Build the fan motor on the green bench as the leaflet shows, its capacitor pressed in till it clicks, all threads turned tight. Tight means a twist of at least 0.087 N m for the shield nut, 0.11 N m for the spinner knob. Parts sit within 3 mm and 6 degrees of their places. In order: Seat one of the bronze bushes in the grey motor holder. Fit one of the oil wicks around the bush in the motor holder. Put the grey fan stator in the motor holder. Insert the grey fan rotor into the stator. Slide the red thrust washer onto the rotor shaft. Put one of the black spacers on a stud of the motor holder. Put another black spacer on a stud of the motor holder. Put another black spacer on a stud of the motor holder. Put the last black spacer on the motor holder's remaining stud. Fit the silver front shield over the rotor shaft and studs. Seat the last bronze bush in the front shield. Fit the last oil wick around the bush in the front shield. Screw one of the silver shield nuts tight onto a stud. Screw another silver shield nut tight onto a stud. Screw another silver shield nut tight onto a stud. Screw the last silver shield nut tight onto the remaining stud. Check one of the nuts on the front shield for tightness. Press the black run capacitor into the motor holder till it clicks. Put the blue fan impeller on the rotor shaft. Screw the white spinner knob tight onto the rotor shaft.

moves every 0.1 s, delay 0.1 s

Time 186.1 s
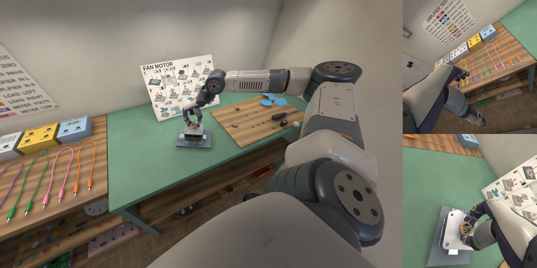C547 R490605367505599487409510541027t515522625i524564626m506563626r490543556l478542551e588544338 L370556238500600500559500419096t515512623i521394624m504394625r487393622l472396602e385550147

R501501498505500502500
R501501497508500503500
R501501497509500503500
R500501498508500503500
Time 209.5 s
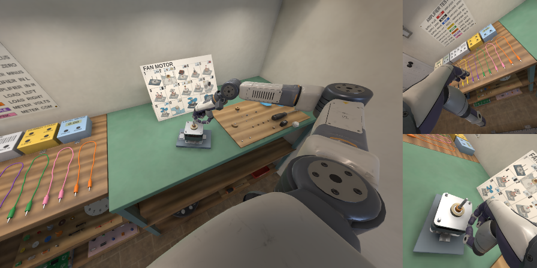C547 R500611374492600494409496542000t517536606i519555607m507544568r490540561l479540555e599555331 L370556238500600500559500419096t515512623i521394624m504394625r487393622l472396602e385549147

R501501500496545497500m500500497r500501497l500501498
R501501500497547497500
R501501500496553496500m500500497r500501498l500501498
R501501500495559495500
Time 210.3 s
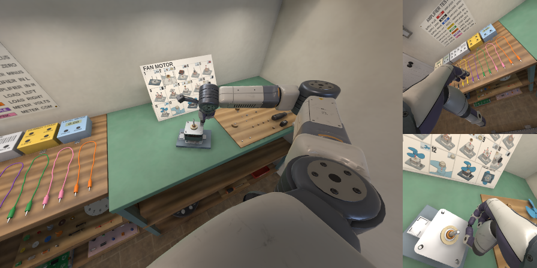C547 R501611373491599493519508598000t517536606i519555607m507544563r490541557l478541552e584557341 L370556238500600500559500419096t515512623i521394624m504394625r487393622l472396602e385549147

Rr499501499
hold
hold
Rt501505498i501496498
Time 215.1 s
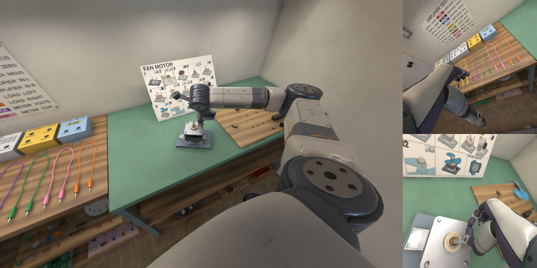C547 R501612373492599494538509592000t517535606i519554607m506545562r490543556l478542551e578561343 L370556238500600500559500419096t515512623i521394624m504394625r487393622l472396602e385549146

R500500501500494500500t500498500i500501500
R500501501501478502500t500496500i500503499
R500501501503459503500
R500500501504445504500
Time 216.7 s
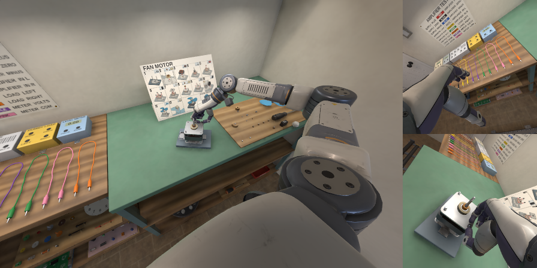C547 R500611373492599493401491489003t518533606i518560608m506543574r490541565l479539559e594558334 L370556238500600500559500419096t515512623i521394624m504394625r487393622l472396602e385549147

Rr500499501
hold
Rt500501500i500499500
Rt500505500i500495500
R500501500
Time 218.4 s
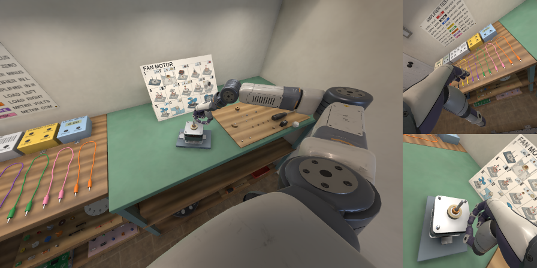C547 R500612373492599493421498561000t517536606i520555608m507543567r490540560l479540554e599557330 L370556238500600500559500419096t515512623i521394624m504394625r487393622l472396602e385549147

R501501500496549496500
R501501500495557495500m500501498r500501498l500501498e470508523
R501501500495562495500
R501501500496561495500
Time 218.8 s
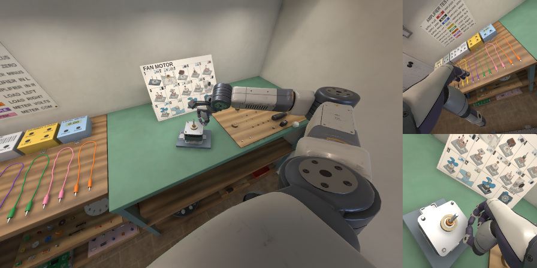C547 R501612373492599492472505596000t518536606i520555607m507544565r490541557l478541552e593559334 L370556238500600500559500419096t515512623i521394624m504394625r487393622l472396602e385549147

R500501500496550495500m500501499r500502499
R500500500497529497500e472503514
R500500501499512498500
hold
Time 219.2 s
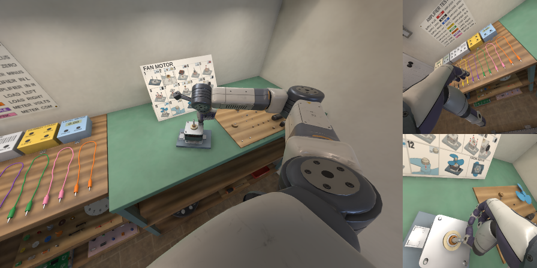C547 R501612373491599494536509593000t517536606i520555607m507545563r490543556l478541551e579562343 L370556238500600500559500419096t515512623i521394624m504394625r487393622l472396602e385549147

hold
Rt502507496i501495497
R501500501499496500500t501503499i500498499
R500500502500481501500t500499500i500501500
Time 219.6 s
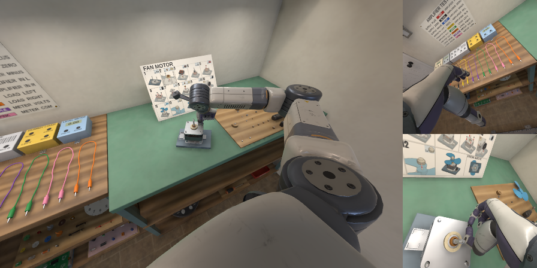C547 R501611373492600494538508592000t517536606i520555607m507545563r490543556l478541551e578562343 L370556238500600500559500419096t515512623i521394624m504394625r487393622l472396602e385549147

R500501502502463502500t500497501i500503500
R500500502503446504500t500497501i500503500
R500499501504437505500t500498500
R500498501504439505500
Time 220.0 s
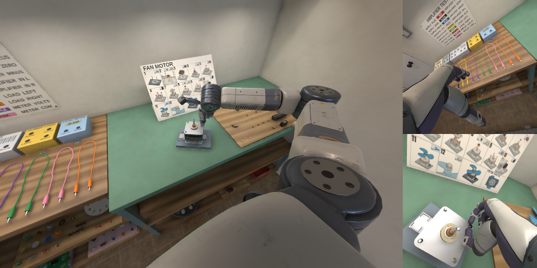C547 R501611373492599493489506599004t517532607i520558608m507545563r490543556l478541551e587560338 L370556238500600500559500419096t515512623i521394624m504394625r487393622l472396602e385549147

R499498501505445505500t500500499
R499499501504451505500t500501500i499502500m500499505r500498504l500500503
R499500501504454505500m500500506l500499503
R499500502504456504500i499502500m500500506r500498507l501498506
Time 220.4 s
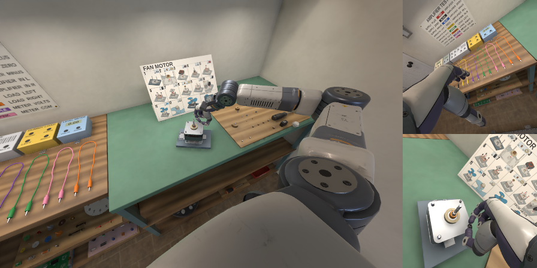C547 R500611373493599493427500569004t517532606i519559608m507544565r490542558l478541552e598557330 L370556238500600500559500419096t515512623i521394624m504394625r487393622l472396602e385549147

R499501501504456504500m500500506r500500504l500499504
R498501501503456504500r500500503l500500503e490502509
R499501500503455504500m500499504r500500502l500500502
R499500500503456504500e479512515
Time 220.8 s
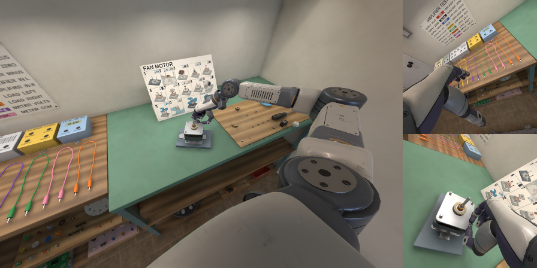C547 R500612373493600493402494519004t517533606i518561608m507544572r490541563l478540557e597558331 L370556238500600500559500419096t515512623i521394624m504394625r487393622l472396602e385549147

R499500500502469503500r500500502
Rl501500501
R500500500r500500502
R500500499500500500500r500499501l500500501
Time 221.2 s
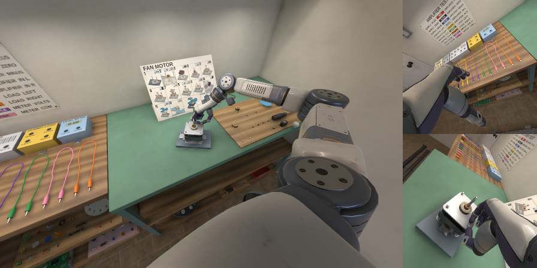C547 R500612373492599493402491484004t517533606i518561608m507544574r490541565l479539558e592562335 L370556238500600500559500419096t515512623i521394624m504394625r487393622l472396602e385549146

hold
Rt500505500i500495500
hold
Rt500499500i500495500
Rt500498500i500499500
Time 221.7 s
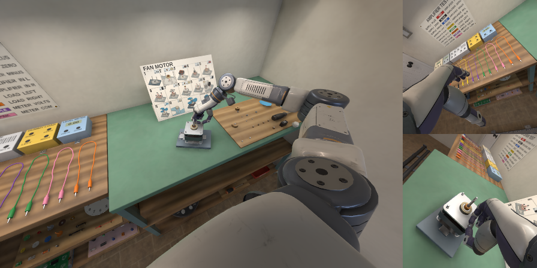C547 R500612373492599493402491484000t517535607i518558608m507544574r490540566l478539559e592562335 L370556238500600500559500419096t515512623i521394624m504394625r487393622l472396602e385549147

R499501501500504500500t501502498i501497498m500500499
R500501501499509499500t501507496i501495496m500500497r500500497l501500498
R501501501498520498500t501509495i501493495
R501500500497533497500t501508496i501494496m500500497l501501497
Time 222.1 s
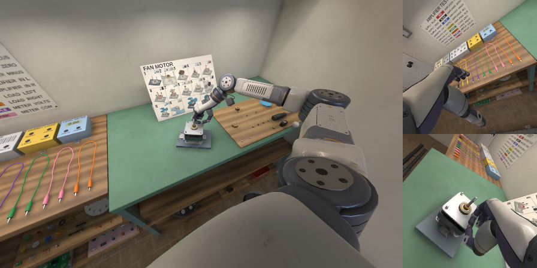C547 R500612373492599493401491489000t517535606i519556607m507544573r490540565l478539559e593561335 L370556238500600500559500419096t515512623i521394624m504394625r487393622l472396602e385549147

R501500500497542497500t501508497i501493497m500500497r500500497
R501500500497545497500m500500497l500500498
R501500500497544497500m500500497r500500497l500500498
R501500500497544497500m500500497r500500497l500500498
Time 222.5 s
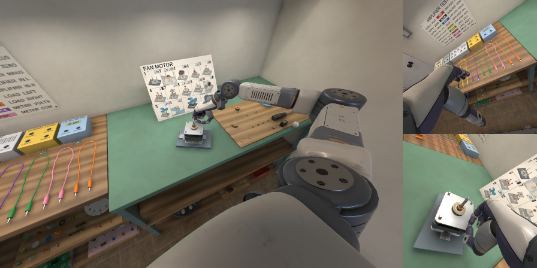C547 R500612373493599493407496536000t517536605i519556607m507544569r491540561l479540556e598558331 L370556238500600500559500419096t515512623i521394624m504394625r487393622l472396602e385549147

R501500500497545497500
R501501500497547497500m500500497r500501497l500501498
R501501500496549497500
R501501500495556496500e471508522
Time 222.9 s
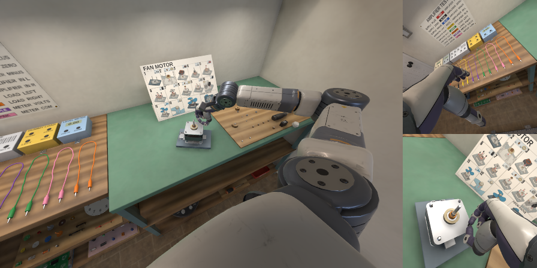C547 R500612373492599493442501581000t517536606i519556607m507544566r491540559l479540553e598559331 L370556238500600500559500419096t515512623i521394624m504394625r487393622l472396602e385549147

R501501500495562495500m500501498r499501499l500501498
R501501500495561494500
R501500500496550495500
R501500500497530496500r500502499
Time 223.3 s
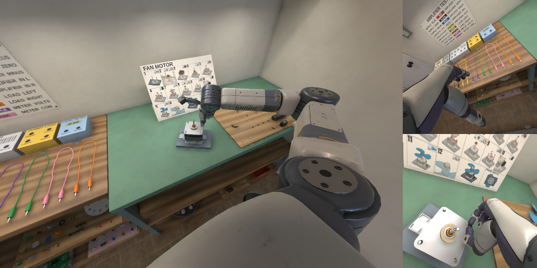C547 R501612373491599493512508599000t517536606i519555607m507545563r490541557l478542551e585562340 L370556238500600500559500419096t515512623i521394624m504394625r487393622l472396602e385549147

hold
hold
hold
Rt501506497i501495497
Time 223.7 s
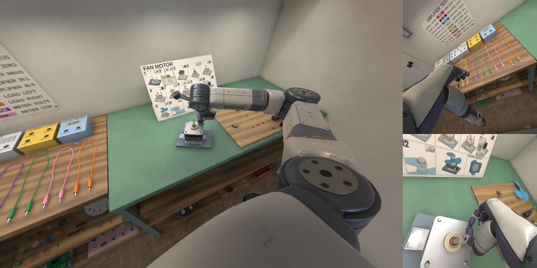C547 R501612373492599494538509592000t517536606i519555607m507545563r490543556l478542551e578564343 L370556238500600500559500419096t515512623i521394624m504394625r487393622l472396602e385549147

R500500501500497500500t501503499i501498499
R500500501501481502500t500499500i500501500
R500500502502463503500t500497501i500503500
R500500502503446504500t500497501
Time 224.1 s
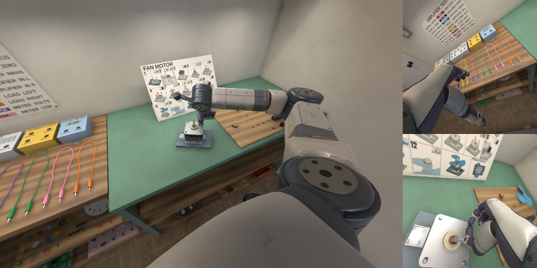C547 R501612373492599494525508597001t517534606i519556608m507545563r490543556l478542551e580564342 L370556238500600500559500419096t515512623i521394624m504394625r487393622l472396602e385549147

R500499501504437504500t500498500
R500499501505440505500t500499499
R499498501505446505500
R499499501504451505500t500501500i499502500m500499505r500498504l500498504
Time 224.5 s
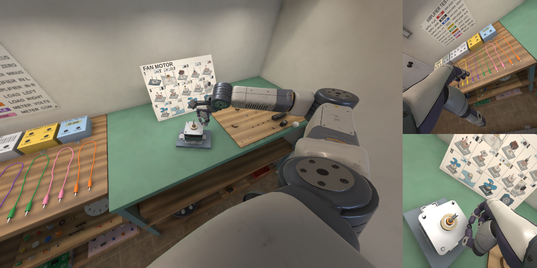C547 R500611373493600493452503588004t517532606i519558607m507545563r490543556l478542551e595560333 L370556238500600500559500419096t515512623i521394624m504394625r487393622l472396602e385549147

R499500501504453505500m500498507l500499503
R499501501503456505500m500499509r500498507l501498506
R499501500503457504500i500501500r500500504l500499503e495499505
R498501500503455504500m500500502r500500504l500500503
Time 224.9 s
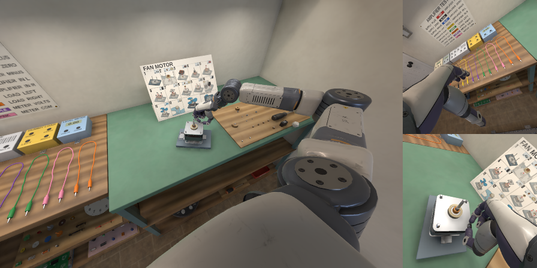C547 R500612373493600493411497545004t517533607i518560608m507543571r490541561l479540555e599558330 L370556238500600500559500419096t515512623i521394624m504394625r487393622l472396602e385549147

R498500500504453504500m499500502r500500502l500500502
R498501499503456504500m499500502r500499503e480515514
R499500499502470503500r500500502
Rr500500502l500500501
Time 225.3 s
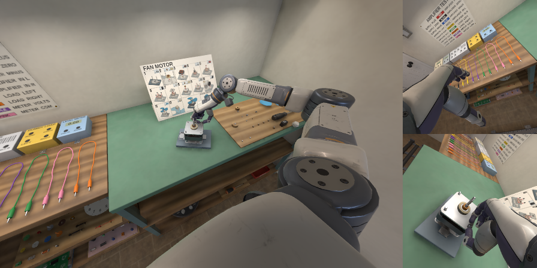C547 R500611373492599493401491490004t517533606i518561608m506543573r490540565l478540558e594560334 L370556238500600500559500419096t515512623i521394624m504394625r487393622l472396602e385549147

hold
hold
Rt500501500i500499500l501499501
Rt500505500i500495500
hold
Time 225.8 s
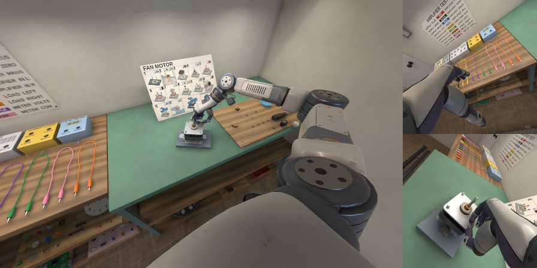C547 R500611373492599493402491484004t517533606i518561608m506543574r490541566l478540559e592562335 L370556238500600500559500419096t515512623i521394624m504394625r487393622l472396602e385549147

Rt500499500i500495500
R499501500500501500500i500499500
R499501501500506499500t501501498i501497498r500500499l500500499
R500501501499514499500t501507496i501495496m500500497r500500497l500500498
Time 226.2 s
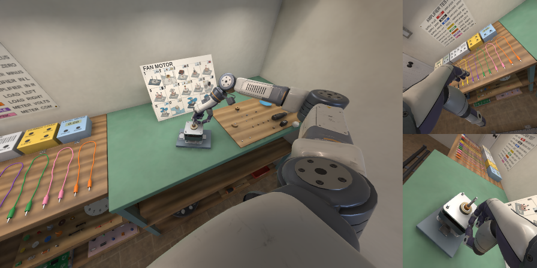C547 R500611373492599493402491484001t517534607i518557608m506543574r490541566l479539560e592562335 L370556238500600500559500419096t515512623i521394624m504394625r487393622l472396602e385549147

R501500501498527498500t501509496i501493496l501500497
R502500500497538497500m500500497r500500497
R502500500497544497500i502493497m500500497r500500497l501501497
R501500500497545497500i502492496m500500497
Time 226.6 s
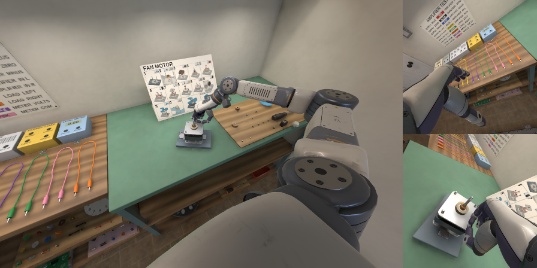C547 R500612373493599493401494515000t518536605i519556607m506543571r490540564l479539557e596560332 L370556238500600500559500419096t515512623i521394624m504394625r487393622l472396602e385549147

R501500500496544497500t501507497m500500497r500500497l500500498
R501500500496545497500m500500497r500500497l500500498
R501501500496546497500
R501501500497549496500m500500497r500501497l500501498
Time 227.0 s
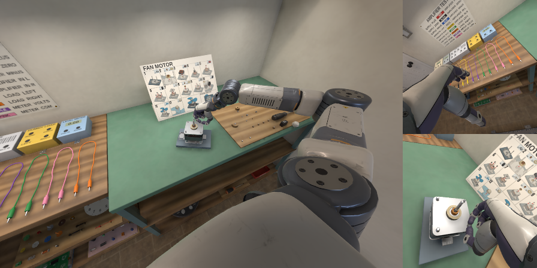C547 R500612373492599493425499566000t517536606i520555607m506543567r491540560l479539554e599558330 L370556238500600500559500419096t515512623i521394624m504394625r487393622l472396602e385549147

R501501500496555496500
R501501500495561495500
R501501499495562495500t502508496m500501498r499501498l500501499
R500500499495556495500
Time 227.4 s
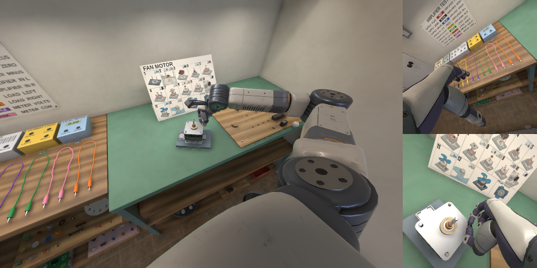C547 R501612373491599493485506599000t517536606i520555607m506543564r491541558l479540552e591562336 L370556238500600500559500419096t515512623i521394624m504394625r487393622l472396602e385549147

R500500500497538496500
hold
hold
R500500501499501499500
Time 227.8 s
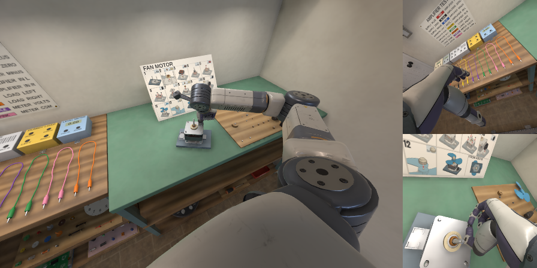C547 R501612373491599494537509592000t517535606i520554607m506544563r490542556l478541551e579567342 L370556238500600500559500419096t515512623i521394624m504394625r487393622l472396602e385549147

hold
hold
Rt502505498i500496499r500501500
R500500501500496500500t500501500i500499500r500500499
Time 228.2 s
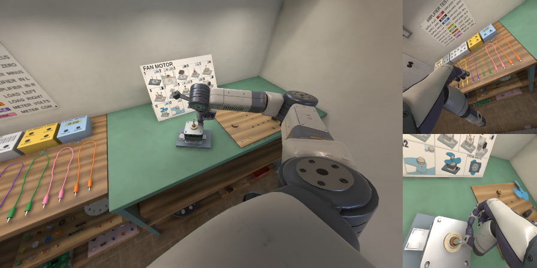C547 R501612373492599494538509592000t517535606i520554607m506544563r490542556l478541551e578567343 L370556238500600500559500419096t515512623i521394624m504394625r487393622l472396602e385549147

R500500501501481501500t500498500i500502500r500499500
R500501502502462502500t500497500i500503499r500499500
R500500502503446504500
R500499501504438505500r500501500
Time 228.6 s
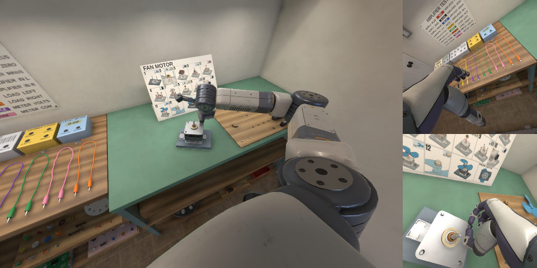C547 R501612373492599493508507599003t517533606i520557607m506544563r490541556l478541551e583565340 L370556238500600500559500419096t515512623i521394624m504394625r487393622l472396602e385549147

R500498500505440505500
R499499500504446505500
R499499501504451504500t500501500i499502501m500499504r500499502l500499502
R499500501503453504500i499503501m500500506r500499504l500499503
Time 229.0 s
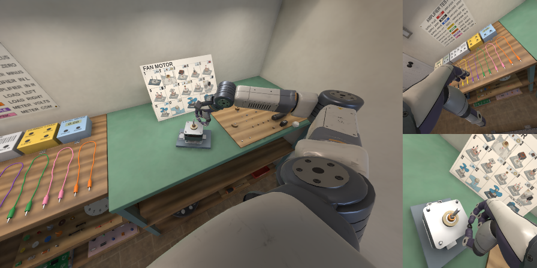C547 R500611373493599493438501579004t517532606i520558607m506544563r490542557l478541551e597560331 L370556238500600500559500419096t515512623i521394624m504394625r487393622l472396602e385549147

R499500501503455504500t501501500i499503501m500501507r500499503e501496500
R499501501503455505500i499501500m500500506r500499506l501499505
R498500501504455505500m500500505
R499501500504453504500i499500500m500499504r500500504l500499504
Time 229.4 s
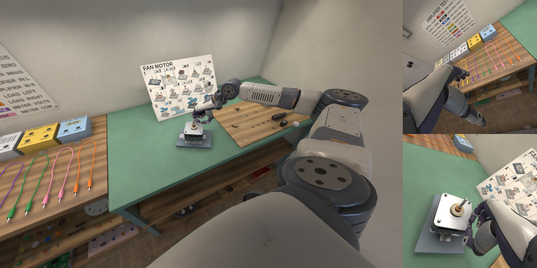C547 R500611373493599493405495531004t517533606i519560608m506544571r490540562l479540556e598559330 L370556238500600500559500419096t515512623i521394624m504394625r487393622l472396602e385549147

R498500499503457504500m500500502r500500502l500500502
R499500499502472503500m500500501r500500502
hold
R501500500500497500500
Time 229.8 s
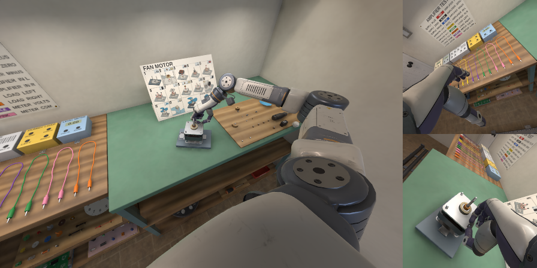C547 R500611373492599493402491485004t518533606i518561608m506543574r490540565l479539559e592563335 L370556238500600500559500419096t515512623i521394624m504394625r487393622l472396602e385549147

hold
R500500500500500500500l500500501
hold
hold
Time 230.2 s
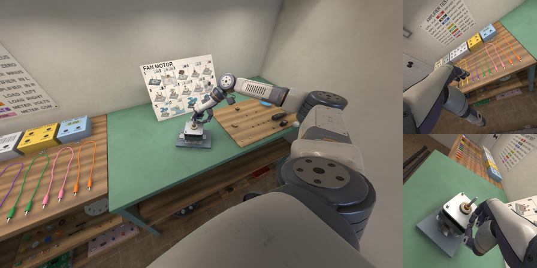C547 R500611373492599493402491484004t518533606i518561608m506543574r490540566l479539559e592563335 L370556238500600500559500419096t515512623i521394624m504394625r487393622l472396602e385549147

R500501500t500502500i500498500
Rt500505500i501495500
hold
R500500500500502499500t500499500i501495500
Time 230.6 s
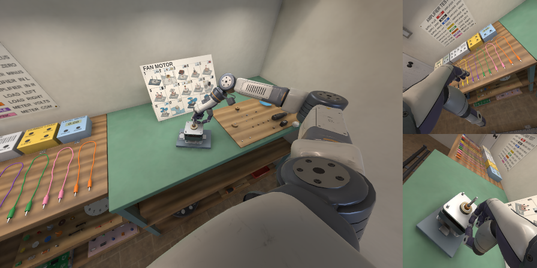C547 R500612373492599493402491484001t518535606i519558608m506543574r490540566l478539560e592563335 L370556238500600500559500419096t515512623i521394624m504394625r487393622l472396602e385549147

R499500500499507499500t500499499i500499499
R500501500499514499500t500503498i500496497m500500499r500500498l501500498
R501501501498526498500t501508496i501494495m500500497r500500497
R502500501497538497500t501509496i501493496l501500497
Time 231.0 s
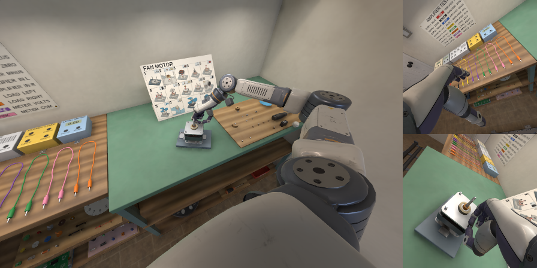C547 R500612373492599493400492496000t517534606i519556607m506543573r490540565l479539559e593562334 L370556238500600500559500419096t515512623i521394624m504394625r487393622l472396602e385549147

R501500501496545497500m500500497r500500497l501500497
R501500500497545497500i501493497m500500497r500500497
R501500500497544497500m500500497r500500497l500500498
R501500500497545497500m500500497r500500497l500500498
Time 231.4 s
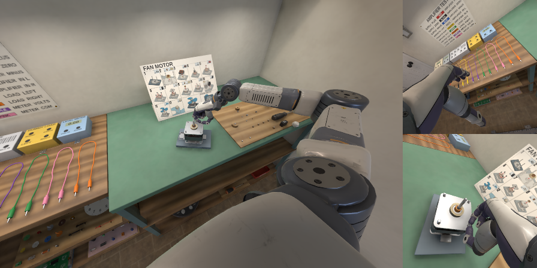C547 R500612373493599493413497549000t518536605i519556607m506544569r490540562l479539556e599559330 L370556238500600500559500419096t515512623i521394624m504394625r487393622l472396602e385549147

R501500500496547497500
R501500500496548497500m500500497r500501497l500501498
R501501500496555496500
R501501500495561495500
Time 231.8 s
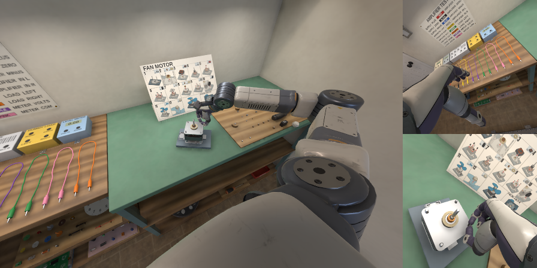C547 R501612373492599493456503590000t518536606i519555607m506544566r490540558l479540553e597560331 L370556238500600500559500419096t515512623i521394624m504394625r487393622l472396602e385549147

R501501500495563495500m500501498r499501498l500501498e453516529
R501500500495556495500
R501500500497538496500
Rm500501499r500502499l500501499
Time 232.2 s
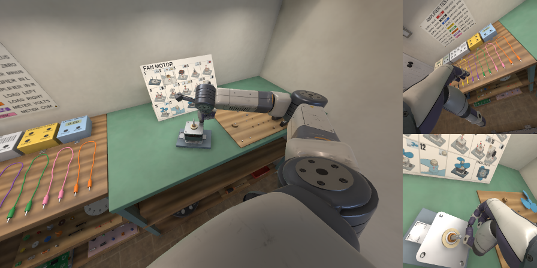C547 R501611373491599494529509595000t517535606i519555607m506545564r490541556l478541551e583565340 L370556238500600500559500419096t515512623i521394624m504394625r487393622l472396602e385549147

hold
hold
R501501501499500499500
hold
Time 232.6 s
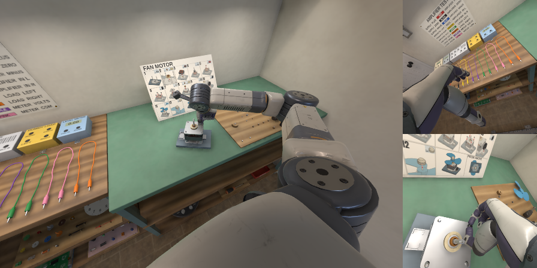C547 R501611373491599494538509592000t517535606i519555608m506545563r490543556l478542551e578567342 L370556238500600500559500419096t515512623i521394624m504394625r487393622l472396602e385549147

hold
Rt501506497i501496498
R500501501499497500500t500501499i500499499
R500500501500481501500t500498500i500502500
R500500502502462502500t500497500i499504500
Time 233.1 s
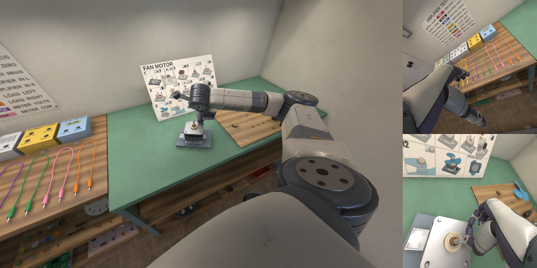C547 R501611373492599494537508592000t517535606i519555608m506545563r490543556l478542551e578567343 L370556238500600500559500419096t515512623i521394624m504394625r487393622l472396602e385549147

R500500502503446504500t500497500
R500499501504438505500i500502500
R499498500504440505500t500499500
R499498501505446505500t500501500i500502500m500499502r500499502l500499501
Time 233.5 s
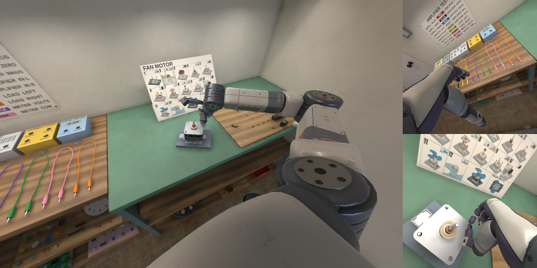C547 R501611373493599492478506597005t517532606i518559608m506545563r490543556l478542551e592563335 L370556238500600500559500419096t515512623i521394624m504394625r487393622l472396602e385549147

R498499501504450505500m500498506r500498504l500498504
R499500501504454505500m500498507l501497504
R499501501503455505500m500499507r500499506l501498505
R499501501503456504500m500500505l501500503
